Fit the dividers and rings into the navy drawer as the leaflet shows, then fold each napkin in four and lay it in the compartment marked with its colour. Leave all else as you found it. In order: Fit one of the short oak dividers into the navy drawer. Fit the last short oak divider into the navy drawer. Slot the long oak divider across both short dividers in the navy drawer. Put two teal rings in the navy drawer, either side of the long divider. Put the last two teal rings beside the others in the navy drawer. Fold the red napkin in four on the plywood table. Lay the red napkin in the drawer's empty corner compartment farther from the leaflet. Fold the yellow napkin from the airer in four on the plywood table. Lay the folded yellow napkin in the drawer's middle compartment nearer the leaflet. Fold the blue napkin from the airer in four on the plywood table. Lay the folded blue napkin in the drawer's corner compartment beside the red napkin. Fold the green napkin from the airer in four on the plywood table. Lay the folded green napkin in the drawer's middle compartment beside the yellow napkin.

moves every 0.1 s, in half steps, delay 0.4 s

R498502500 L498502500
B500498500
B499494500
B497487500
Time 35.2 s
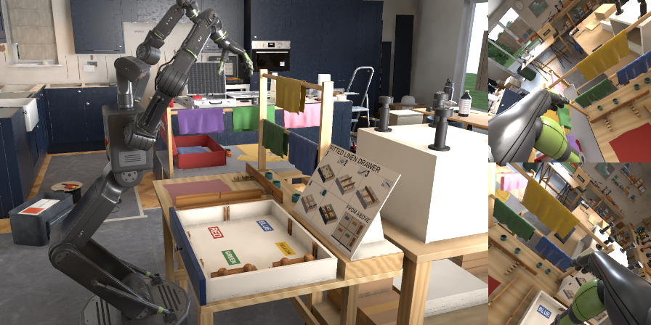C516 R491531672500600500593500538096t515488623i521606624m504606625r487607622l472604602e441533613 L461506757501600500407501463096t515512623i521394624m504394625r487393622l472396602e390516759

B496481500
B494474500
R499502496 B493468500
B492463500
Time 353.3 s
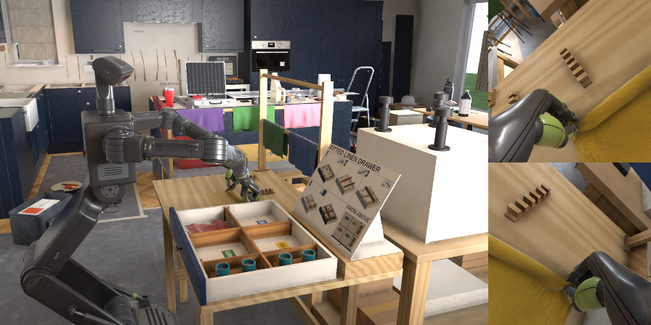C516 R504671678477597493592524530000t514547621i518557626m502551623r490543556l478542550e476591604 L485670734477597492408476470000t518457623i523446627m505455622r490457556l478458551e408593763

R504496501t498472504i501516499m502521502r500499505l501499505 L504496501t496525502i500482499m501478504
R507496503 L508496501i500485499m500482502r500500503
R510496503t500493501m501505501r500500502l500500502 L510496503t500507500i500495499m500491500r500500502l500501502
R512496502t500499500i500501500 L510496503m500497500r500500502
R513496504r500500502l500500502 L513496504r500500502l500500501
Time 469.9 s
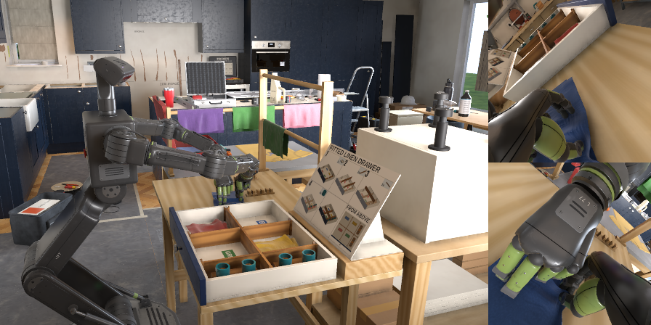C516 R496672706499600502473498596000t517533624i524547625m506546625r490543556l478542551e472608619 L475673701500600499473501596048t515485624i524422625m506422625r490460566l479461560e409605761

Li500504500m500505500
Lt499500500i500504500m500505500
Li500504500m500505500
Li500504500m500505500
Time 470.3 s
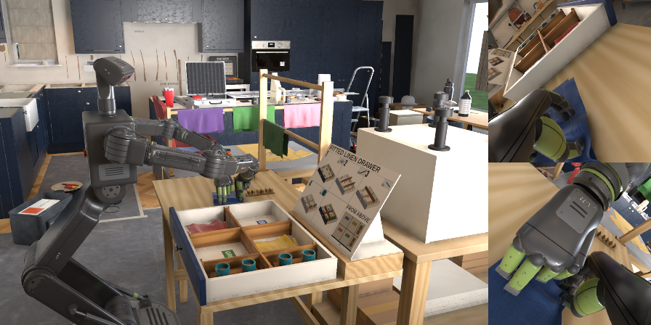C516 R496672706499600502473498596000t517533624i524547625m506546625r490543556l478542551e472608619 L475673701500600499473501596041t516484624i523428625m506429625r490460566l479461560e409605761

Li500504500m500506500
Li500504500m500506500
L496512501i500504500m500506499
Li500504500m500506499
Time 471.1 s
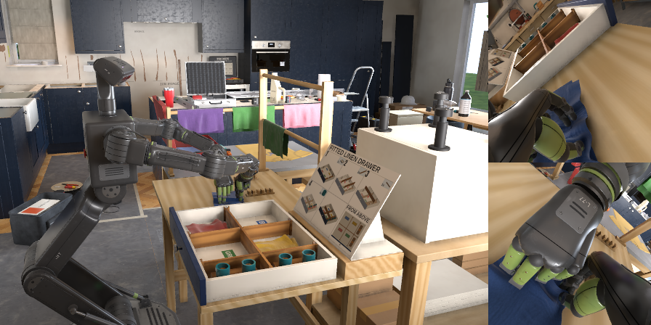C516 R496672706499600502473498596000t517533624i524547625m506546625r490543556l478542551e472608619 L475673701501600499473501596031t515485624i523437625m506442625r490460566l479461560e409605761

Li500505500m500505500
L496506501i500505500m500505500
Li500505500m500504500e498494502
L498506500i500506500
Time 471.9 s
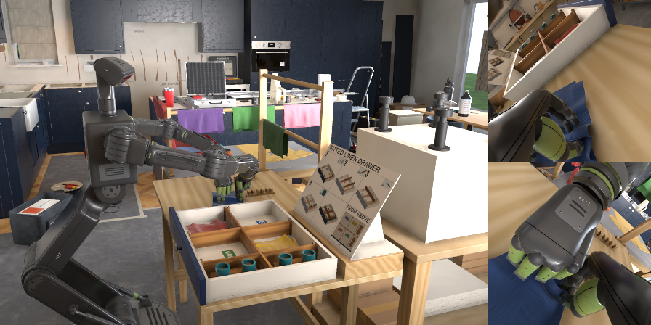C516 R496672706499600502473498596000t517533624i524547625m506546625r490543556l478542551e473608619 L475673701500600498474502596019t515485624i524448626m506453626r490460566l479461560e409604761

Lt502477494i498507497m499508495r500500497
Lr500500497l501499497
Li499506497r500500497
L498504500t503482496r500500497l500500498
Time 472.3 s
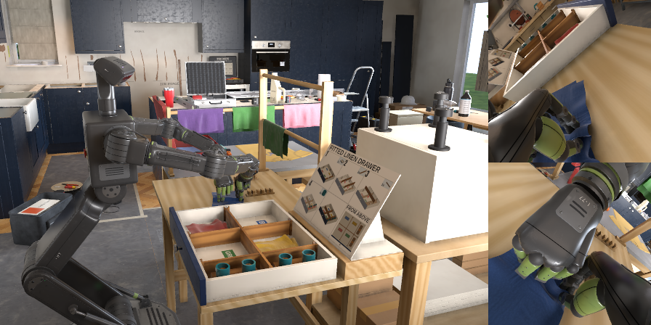C516 R496672707499600502473498596000t517533624i524547625m506546625r490543556l478542551e473608619 L475673701500600499474502596005t515476624i522455624m506456624r490459565l479461559e409604761

Lr500500497l500500498
Ll500500498
Lt502482495r500499497l500499498
L498502500m501507496l500499498
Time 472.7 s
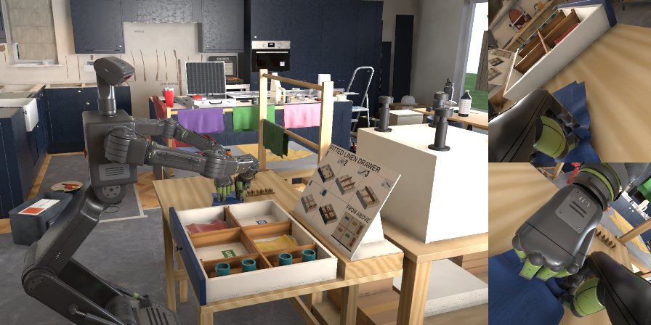C516 R496672707499600502473498596000t517533624i524547625m506546625r490543556l478542551e473608619 L475673701500600498474502596000t514471623i524456623m504457624r490460561l479460555e409604761

hold
L498500498r499499499l500499499
L498498498
R500500500 L498496500r499499499
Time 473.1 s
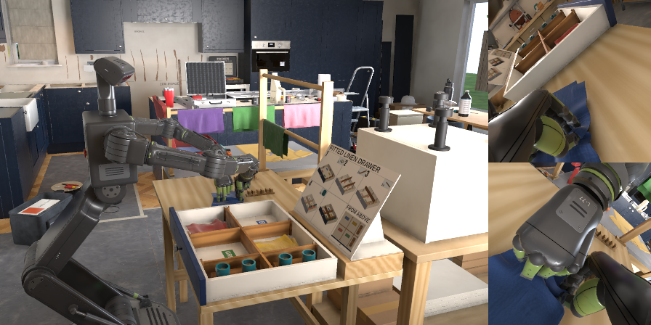C516 R496672707499600502473498596000t517533624i524547625m506546625r490543556l478542551e473608619 L475673701500600498474502596000t514470624i524456624m504456624r491459558l479460553e409604761

R500496500 L498494500r500499499
R498492498 L498492500
R498490498 L498488498r500499499
R498488498 L500486498
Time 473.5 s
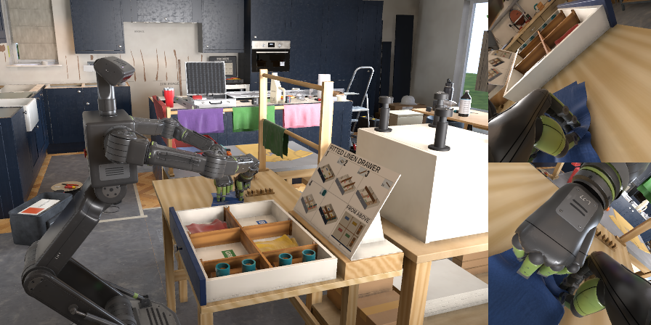C516 R496672706499600502473498596000t517533624i524547625m506546625r490543556l478542551e472608619 L475672701500600498474502596000t514470624i524456624m505455624r490458557l478459551e409604762

R498484500 L500484498
R498480500 L498480498
R498478500 L498478498
R500478498 L498480500
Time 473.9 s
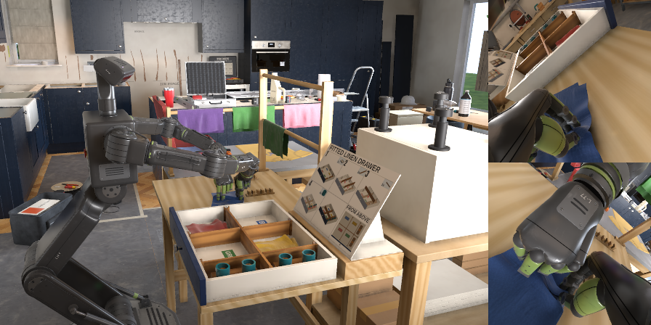C516 R496670706499600502474498596000t517533624i524547625m506546625r490543556l478542551e473607618 L475670701500600498474502596000t514470624i524456624m505455624r490457556l478458551e408603762

R500480498 L500480500
R498482498e504482497 L500482498
R498484498 L498484498
R500490500 L498490500
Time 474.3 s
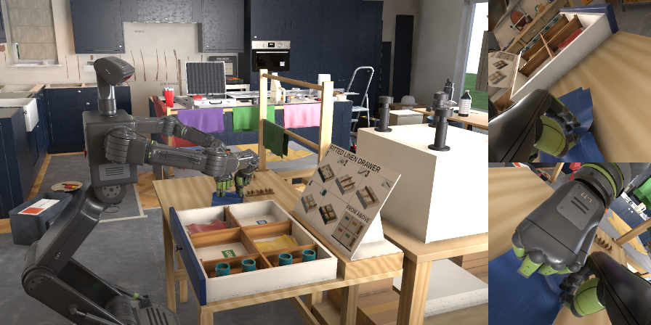C516 R496666707499600502473498596000t517533624i524547625m506546625r490543556l478542551e474604617 L475665701501600498474502596000t514470624i524456624m505455624r490457556l478458551e408600763

hold
hold
hold
R498500498
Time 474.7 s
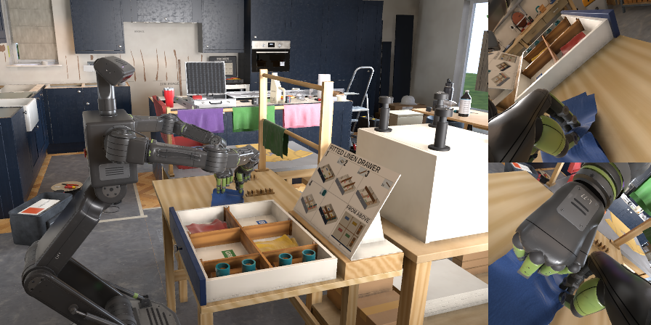C516 R496662706499600502474498596000t517533624i524547625m506546625r490543556l478542551e474602617 L475661701500600498474502596000t514470624i524456624m505455624r490457556l478458551e408599763

hold
R500498498 L498498498
R500490498 L498490498
R500478500 L500478500
R500466500 L500466500
R500460500 L500458500e499474504
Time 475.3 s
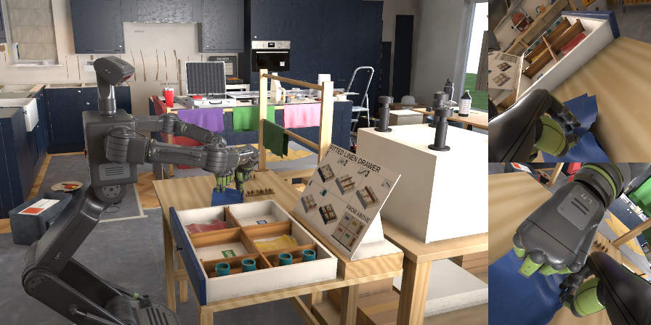C516 R496662707499600502473498596000t517533624i524547625m506546625r490543556l478542551e474602617 L475661701500600498474502596000t514470624i524456624m505455624r490457556l478458551e408599763

R500454500 L500456500e499470504
R500452500 L502454500e500474502
R500452500 L502452500e504472499
R502452502e503468506 L502450500
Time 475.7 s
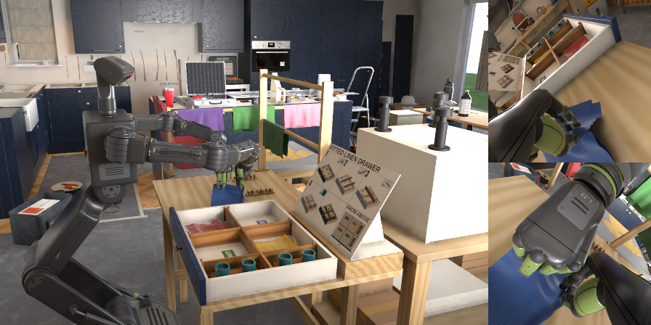C516 R497655707499600502473498596000t517533624i524547625m506546625r490543556l478542551e475598616 L475654701501600498474502596000t514470624i524456624m505455624r490457556l478458551e408595764

R505454503e499472506 L504454501500498500500
R511452507500498500500e499474518 L510452503
R514458510500496500500 L517458506500496500500
R518462510500494500500 L519462505500496500500
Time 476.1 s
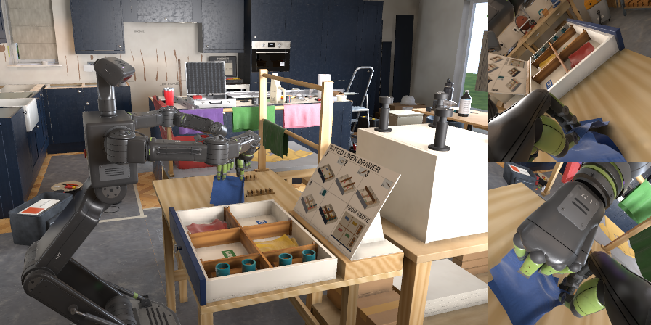C516 R497643707499600502473498596000t517533624i524547625m506546625r490543556l478542551e476593616 L476643701501600499474502596000t514470624i524456624m505455624r490457556l478458551e408589764

R516464510 L519464507500494500500
R513476508500496500500 L515474506
R509484505 L508484503500498500500
R505490503 L504490501500498500500
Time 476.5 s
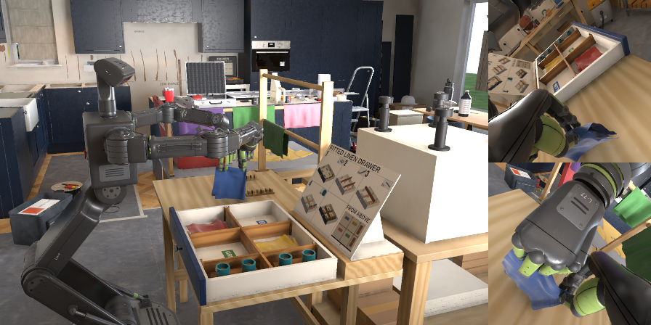C516 R500635709499600502471498596000t517533624i524547625m506546625r490543556l478542551e475588621 L479635703501600498471502596000t514470624i524456624m505455624r490457556l478458551e409585763

R502494500
hold
hold
hold
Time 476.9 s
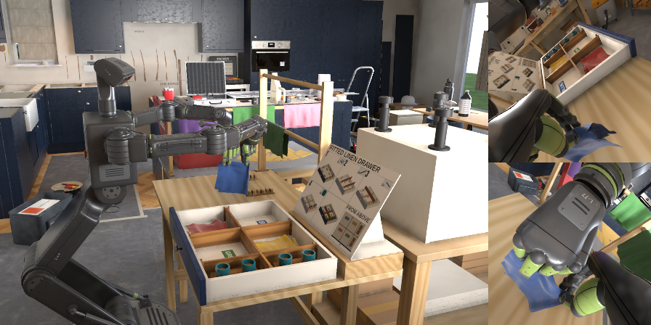C516 R503631710499600502469498595000t517533624i524547625m506546625r490543556l478542551e474587625 L482630704500600498469502595000t514470624i524456624m505455624r490457556l478458551e410583762

hold
hold
B499492500
B498479500
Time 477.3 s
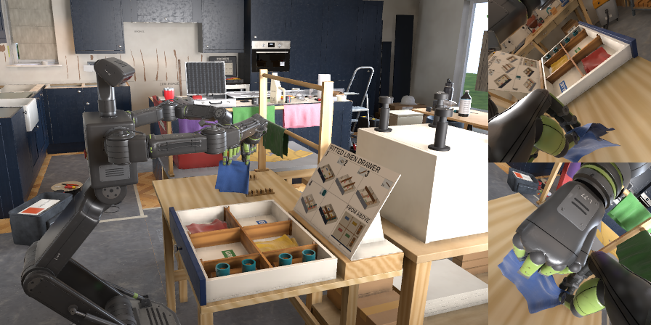C516 R503631710499600502469498595000t517533624i524547625m506546625r490543556l478542551e473586625 L482630704500600498469502595000t514470624i524456624m505455624r490457556l478458551e410583762

B496464500
B495453500
B495448500
B495449501
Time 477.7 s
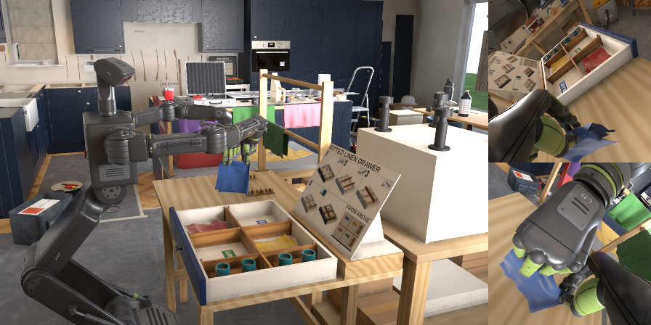C516 R504631708499600501469499595000t517533624i524547625m506546625r490543556l478542551e475586622 L482630702501600498468502595000t514470624i524456624m505455624r490457556l478458551e411583759

R497502505500498500500 B495457501
B497469500
B499485500
R497502507
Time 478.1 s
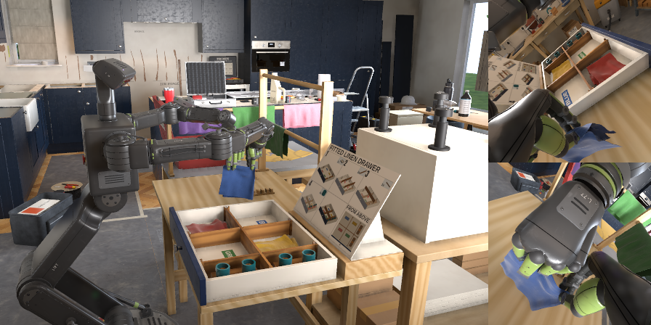C516 R511631684499600502469498595000t517533624i524547625m506546625r490543556l478542551e480586601 L489630677500600499468501595000t514470624i524456624m505455624r490457556l478458551e417583738

hold
hold
hold
hold
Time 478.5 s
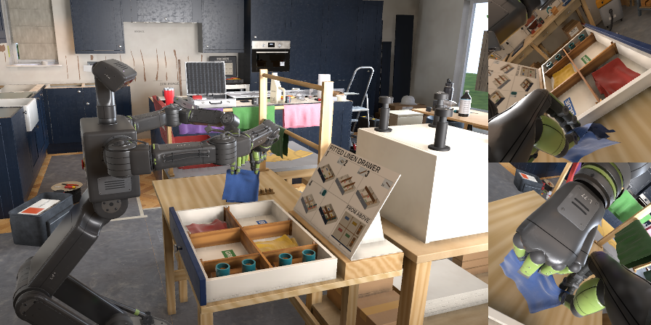C516 R513631678499600502468498595000t517533624i524547625m506546625r490543556l478542551e483587594 L491630672500600499468501595000t514470624i524456624m505455624r490457556l478458551e419583730

hold
hold
hold
hold
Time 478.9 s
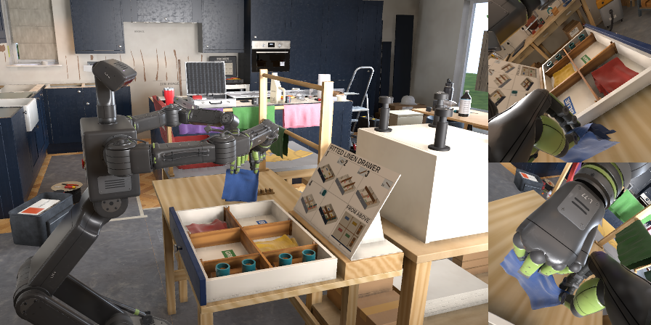C516 R512631679499600502468498595000t517533624i524547625m506546625r490543556l478542551e483587594 L491630672500600498468502595000t514470624i524456624m505455624r490457556l478458551e419583731

hold
hold
hold
hold
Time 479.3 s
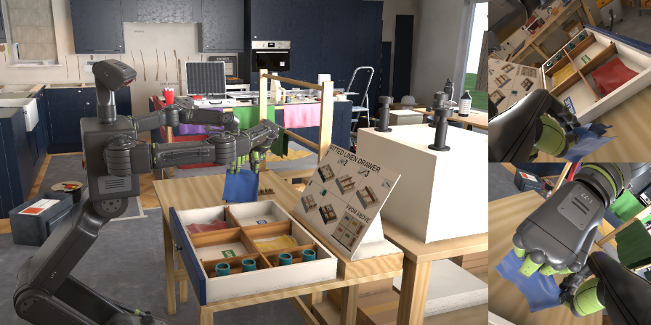C516 R512631679499600502468498595000t517533624i524547625m506546625r490543556l478542551e483587594 L491630672500600498468502595000t514470624i524456624m505455624r490457556l478458551e419583731

hold
hold
hold
hold
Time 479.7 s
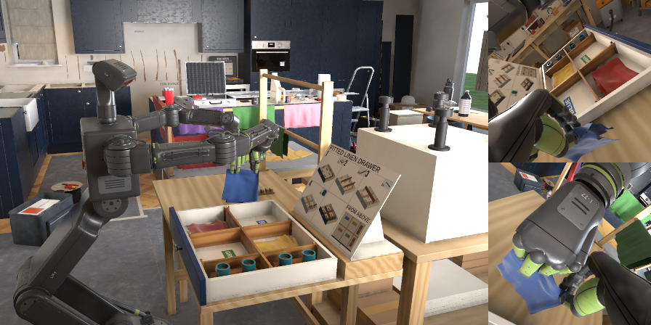C516 R512631679499600502468498595000t517533624i524547625m506546625r490543556l478542551e483587594 L491630672500600498468502595000t514470624i524456624m505455624r490457556l478458551e419583731

hold
hold
hold
hold
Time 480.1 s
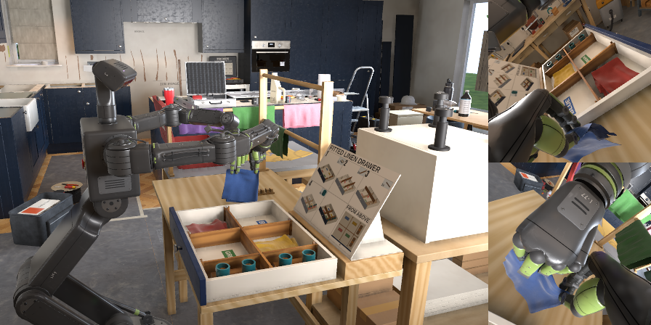C516 R512631679499600502468498595000t517533624i524547625m506546625r490543556l478542551e483587594 L491630672500600498468502595000t514470624i524456624m505455624r490457556l478458551e419583731

hold
hold
hold
hold
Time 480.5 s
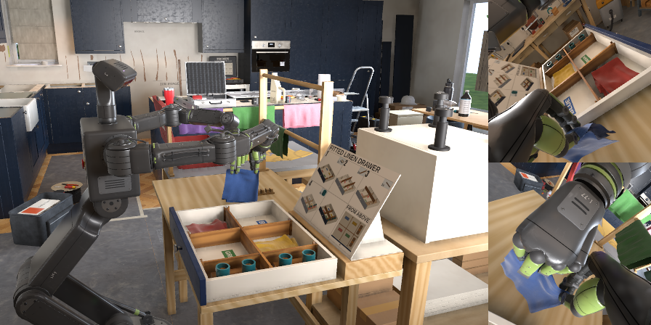C516 R512631679499600502468498595000t517533624i524547625m506546625r490543556l478542551e483587594 L491630672500600498468502595000t514470624i524456624m505455624r490457556l478458551e419583731

hold
hold
hold
hold
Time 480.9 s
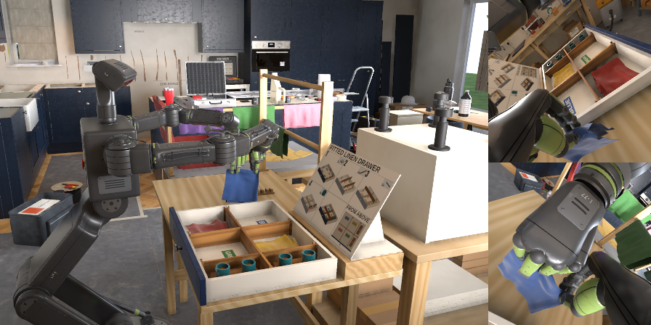C516 R512631679499600502468498595000t517533624i524547625m506546625r490543556l478542551e483587594 L491630672500600498468502595000t514470624i524456624m505455624r490457556l478458551e419583731

hold
hold
hold
hold
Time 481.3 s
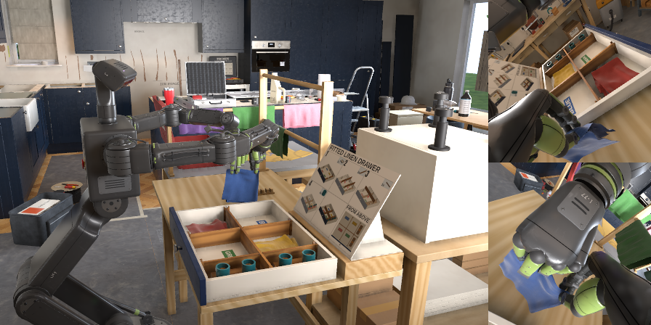C516 R512631679499600502468498595000t517533624i524547625m506546625r490543556l478542551e483587594 L491630672500600498468502595000t514470624i524456624m505455624r490457556l478458551e419583731

hold
R503502492 L503502492
R506504485 L508504485
R513506478 L513506478
R516508471 L516508473
